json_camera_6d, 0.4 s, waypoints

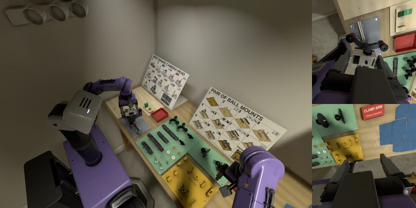R 272 306 514, 2 71 70, 61 55 -57, 94. L -166 45 906, 2 71 70, 97 -17 15, 81. Base. Camera 811, -2 -71 -70
{"right": {"position": [0.272, 0.306, 0.514], "rotation": [0.792, -0.439, 0.425, 0.610, 0.547, -0.573], "gripper": 0.094}, "left": {"position": [-0.166, 0.045, 0.906], "rotation": [-0.222, -0.683, 0.696, 0.975, -0.169, 0.146], "gripper": 0.081}, "base": [0.000, 0.000, 0.000]}

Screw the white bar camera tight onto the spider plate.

{"right": {"position": [0.272, 0.306, 0.514], "rotation": [0.792, -0.439, 0.424, 0.610, 0.547, -0.573], "gripper": 0.094}, "left": {"position": [-0.165, 0.046, 0.906], "rotation": [-0.685, -0.503, 0.526, 0.728, -0.490, 0.480], "gripper": 0.081}, "base": [0.000, 0.000, 0.000]}
